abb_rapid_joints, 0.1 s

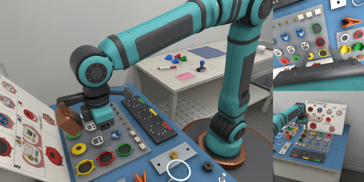R joints -11 6 98 0 76 1, 702 129 913, 0 0 -100, -18 98 0, 66. Camera 707 527 1302, -23 -82 -53, -96 29 -3
MoveAbsJ [-11.4,6.1,97.7,-0.2,76.1,1.2], vmax, fine, tool0;
g_MoveTo 65.5;

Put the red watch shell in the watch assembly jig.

MoveAbsJ [-12.2,7.8,101.1,-0.3,71.0,1.2], vmax, fine, tool0;
